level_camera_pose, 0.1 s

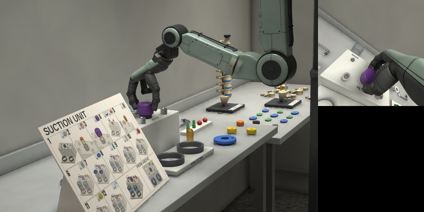R -63 383 1753, 2 100 -1, -83 2 56, 53, tips 20 20 149, 31 92 150, 8 92 150, -13 48 77. Base. Camera 568, -1 22 98, 100 4 0
R484596688502600499417502556053t500500500i500500500m500500500r500500500 B500500500

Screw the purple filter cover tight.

R484596689501600499406501535052t500501500r500500502
